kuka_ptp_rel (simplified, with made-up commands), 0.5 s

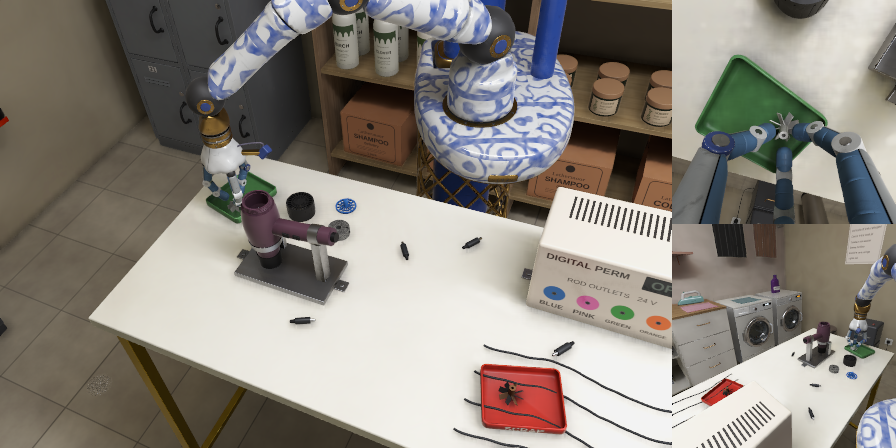R joints 64 53 -12 76 12 52 -48, 247 -532 42, 0 1 -100, 87 -50 0, 21, tips 0 -19 147, 16 9 146, -16 10 146. Torso joints 580. Base. Camera 1210 -165 935, -69 -11 -71, -7 99 -9

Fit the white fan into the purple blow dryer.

PTP_REL {A1 0.12, A2 1.01, A3 0.16, A4 -0.25, A5 0.12, A6 -0.75, A7 -0.06}
GRIP(20.9)
SET_thumb({thumb_x 0.0, thumb_y 2.2, thumb_z 0.4})
SET_index({index_x -1.1, index_y -0.6, index_z -0.1})
SET_middle({middle_x 1.1, middle_y -0.6, middle_z -0.1})
